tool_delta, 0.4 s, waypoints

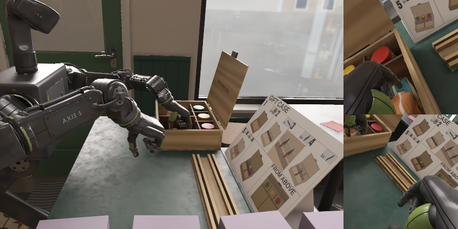R -61 363 611, -9 98 16, 87 0 49, 19, tips 15 23 124, 15 71 126, 6 44 74, -10 41 66, -22 39 59. L 54 484 976, 2 99 -12, -99 0 -14, 32, tips 15 -15 124, 15 -79 126, 6 -44 75, -10 -40 67, -21 -39 60. Base. Camera 1347, 1 38 92, 100 -4 0

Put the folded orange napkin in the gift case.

R500500500500500500501t500499500i500500500m500500500r500500500l501500500 L498500524500500500501t500500500i500501500m500500500r500500499l500500500 B500500500
